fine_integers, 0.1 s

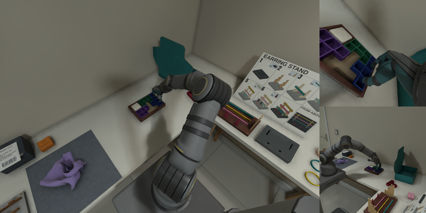R 484 -285 850, 0 1 -100, 100 -2 0, 24, tips 13 13 105, 13 64 106, 6 36 62. Base. Camera -2 108 1505, 49 -42 -76, -65 -76 0
48409,-28510,85025,-22362,-21962,-50,2408,1267,1350,10466,1258,6416,10554,559,3619,6180,0,0,0

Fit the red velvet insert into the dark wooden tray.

45460,-29184,86897,-23300,-20967,-60,1718,1267,1850,10466,1258,5816,10554,559,3667,6156,-11,13,1
